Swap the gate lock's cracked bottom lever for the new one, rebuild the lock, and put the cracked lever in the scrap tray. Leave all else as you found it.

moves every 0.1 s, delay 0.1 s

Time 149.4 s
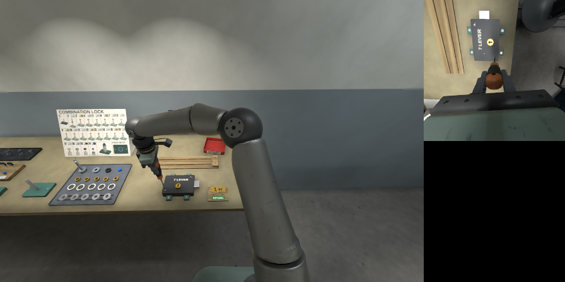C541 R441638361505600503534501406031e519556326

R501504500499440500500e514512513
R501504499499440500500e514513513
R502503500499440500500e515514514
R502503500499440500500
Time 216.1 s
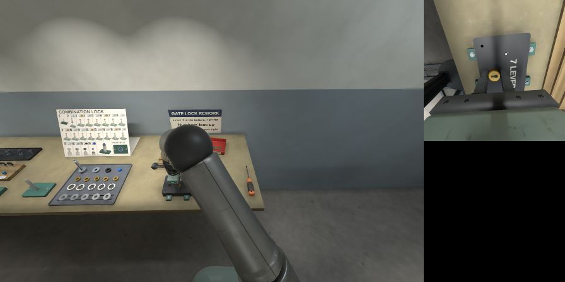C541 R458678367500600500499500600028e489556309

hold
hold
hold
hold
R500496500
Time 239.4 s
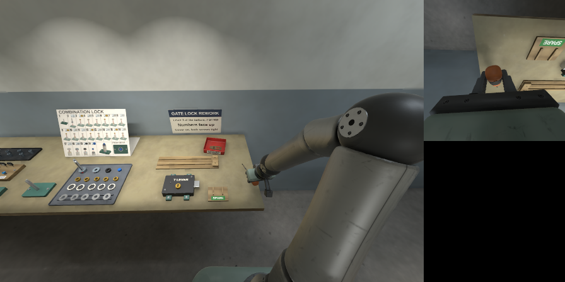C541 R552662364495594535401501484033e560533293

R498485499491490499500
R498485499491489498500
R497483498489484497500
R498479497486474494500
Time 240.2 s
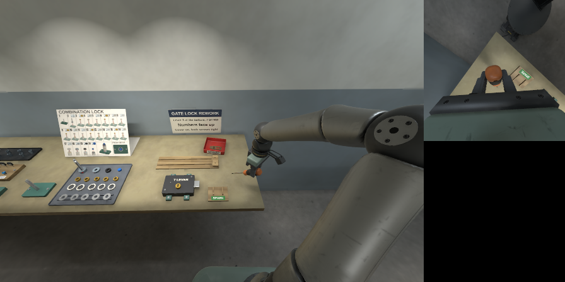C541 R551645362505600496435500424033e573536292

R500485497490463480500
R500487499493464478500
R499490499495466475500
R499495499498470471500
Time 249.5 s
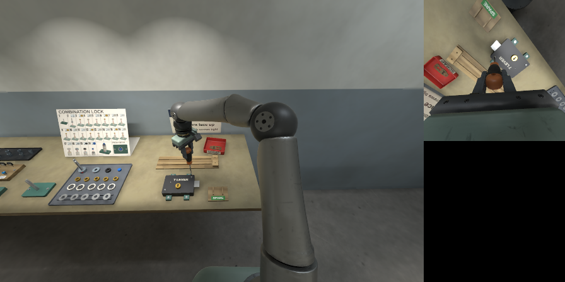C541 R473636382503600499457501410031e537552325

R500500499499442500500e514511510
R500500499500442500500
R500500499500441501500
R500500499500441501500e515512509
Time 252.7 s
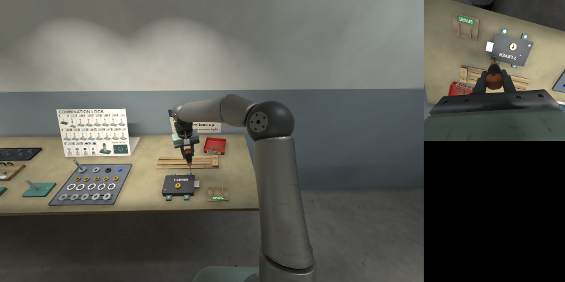C541 R473638382501600498400500490031e532549322

R501505500500560500500
R501505500500561500500
R501505499500560500500
R501505499500560500500e490494492
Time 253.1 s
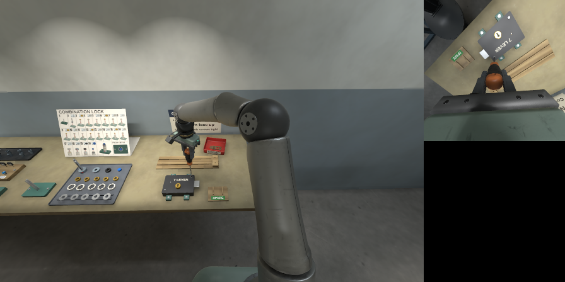C541 R474638382499600498430500571031e526545317

R501505499500561500500
R501505499500561500500
R500505499500560500500
R500505499500560500500
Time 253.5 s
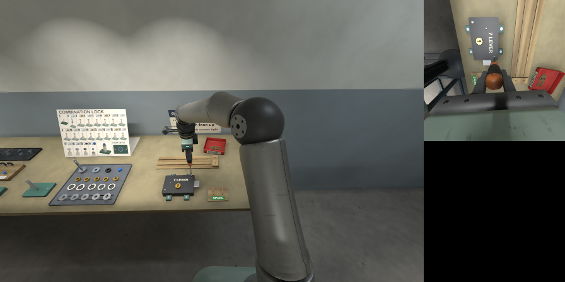C541 R474638382498600500501500600031e523544314

R500505499500556500500
R499505499500536500500
hold
hold
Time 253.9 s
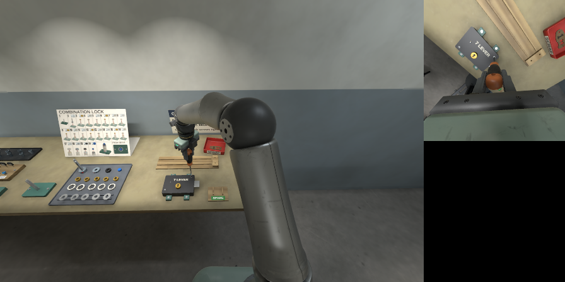C541 R474638381498600501561500579031e517542310

hold
R500499500500499500500
R500493501500494500500e506499501
R500493501499483500500
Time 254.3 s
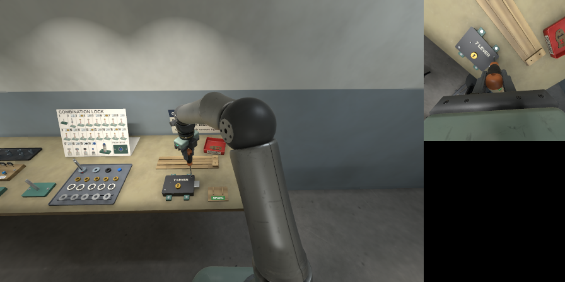C541 R474638381498600501559500581031e517542309

R501497501499471500500
R500500501500458500500
R500500501500447501500
R500500501500442501500
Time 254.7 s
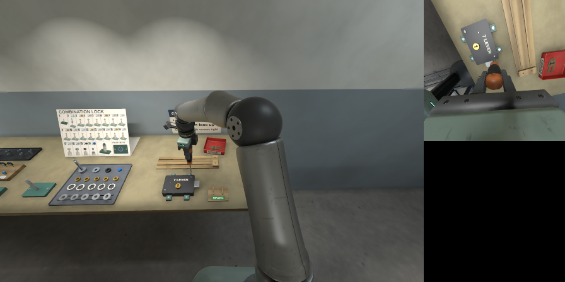C541 R474636381498600499499501600031e522543313

R500500502500442500500
R499500501500442500500e513507512
R499500501500441500500
R500500501500441500500
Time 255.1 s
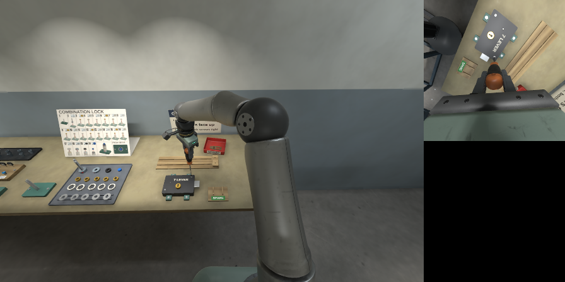C541 R474637382499600498429501571031e526545316

R498500500500442500500
R499500500499442500500e512509511
R499500500499442500500
R499500499500441500500
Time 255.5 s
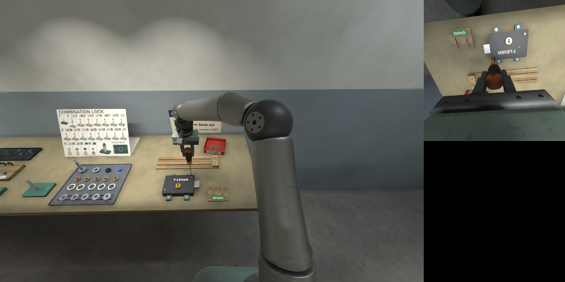C541 R474636382501600497401500489031e531548320

R498500499500441500500
R500501499500441500500e513510510
R500501499500442500500
R500500499499442500500
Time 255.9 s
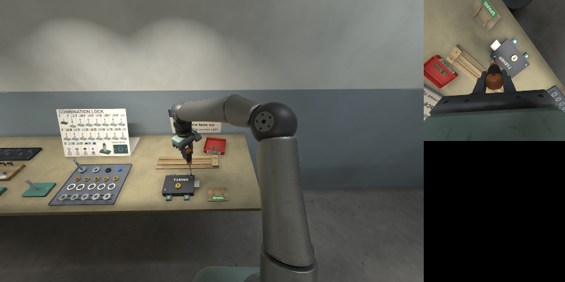C541 R473636382502600499447500415031e536551324

R499499498499441500500e513510509
R500500499500441500500
R501500499500442500500
R500500499500442500500e515512510
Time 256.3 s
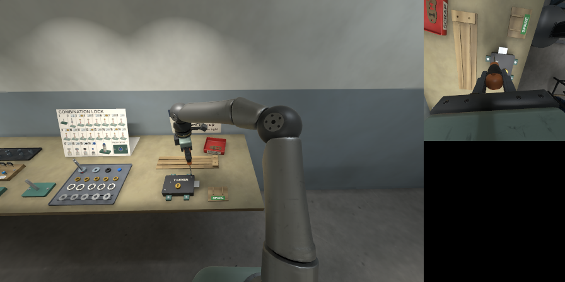C541 R473636381503600501533500406031e541556328

R501500499500442500500
R502500500499441501500
R501500500499441500500
R501500500500441500500e513518510
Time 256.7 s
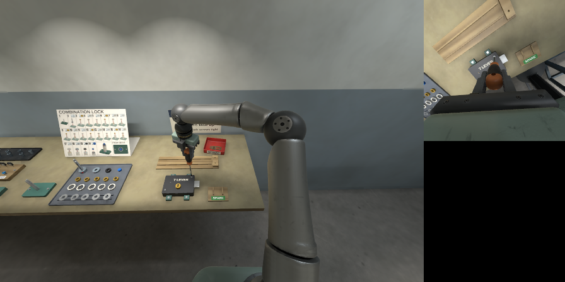C541 R474637381501600502597500477031e549563333

R500500499500441500500
R502500501500442500500
R501501501500444500500e510518509
R500506500499457500500
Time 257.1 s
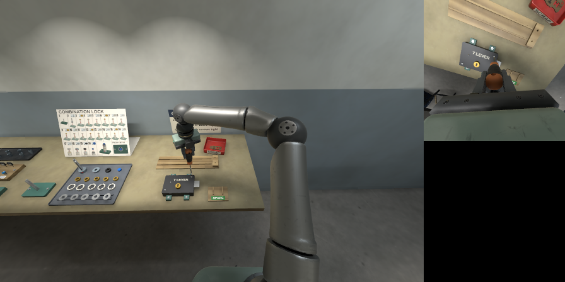C541 R474636381499600502580500560031e554570337

R500510500499477500500
R499507500500512500500
R500505499500543500500e495489495
R499505499500557500500e493485493
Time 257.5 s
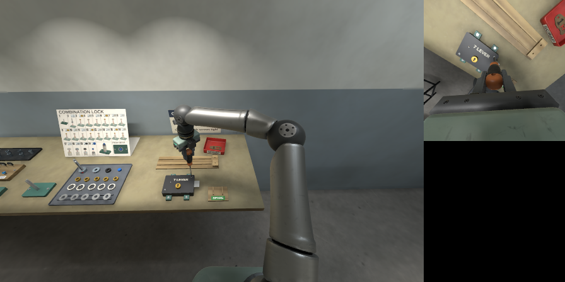C541 R474638381499600501580500560031e554572338

R499505499500560500500e490484492
R499505500500560500500e488484491
R499505500500560500500e486485492
R499505501500560499500e486486492
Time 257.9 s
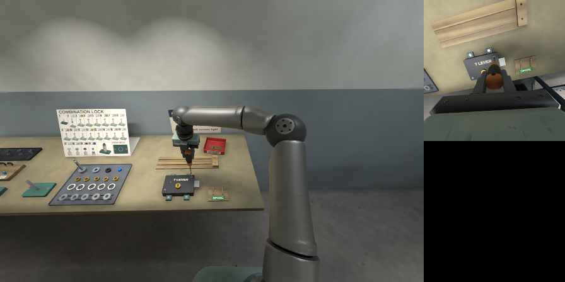C541 R474638381500600502594500466031e549563333

R499505501500560500500e485487492
R499505501500560500500e485487492
R499505501500560500500e485489492
R499505501500561499500e485490492
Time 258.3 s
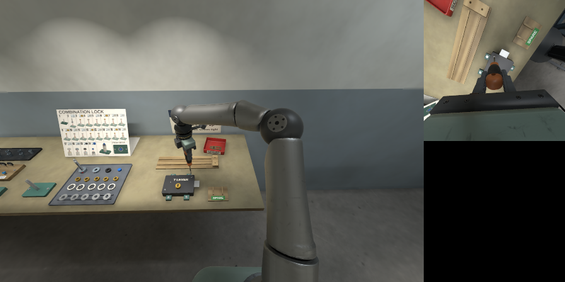C541 R473638381502600501532500405031e543557329

R500505501500561500500e486490492
R501505501500560500500e487490492
R501505501500560500500e487492493
R500505501500560500500
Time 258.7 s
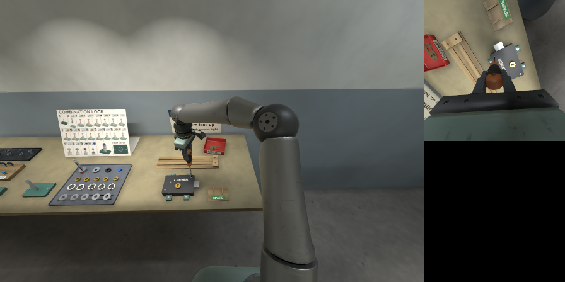C541 R473638382502600499455500410031e538554327

R501505501500560500500
R501505501499561500500
R501505501499561500500
R501505500500560500500e489494493
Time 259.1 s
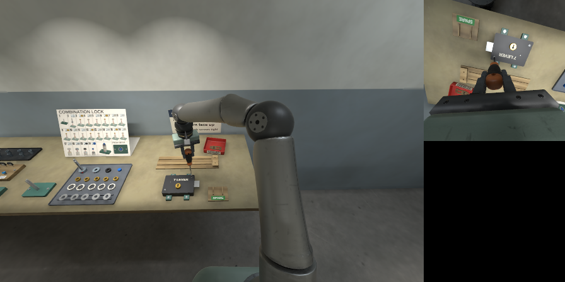C541 R473638382501600498402500479031e533550322

R501505499500560499500e490494493
R501505500500560500500e489494492
R501505499500560500500e488494491
R501505499500561500500
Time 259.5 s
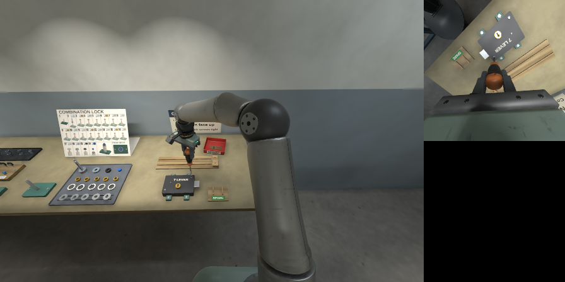C541 R474638382499600498422500563031e528547319

R501505499500561500500
R500505499500560500500
R500505499500560500500
R500505499500561500500
